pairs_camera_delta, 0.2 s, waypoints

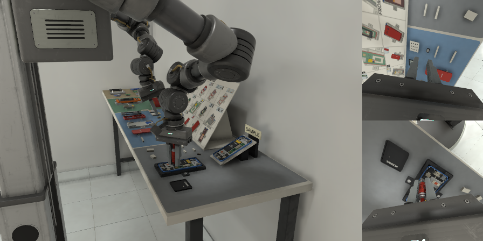R -23 137 894, 1 96 29, -91 -12 40, 15. L -94 -43 1179, 32 85 41, -90 41 -14, 22. Base. Camera 430, 0 -96 -29

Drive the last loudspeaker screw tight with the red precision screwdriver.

R: position x=+0 y=-1 z=+0 rotation rx=-0.2 ry=-55.8 rz=-16.9 grip=-14 | L: position x=+0 y=+0 z=+0 | base forward=+0 left=+0 turn_left=+0.1
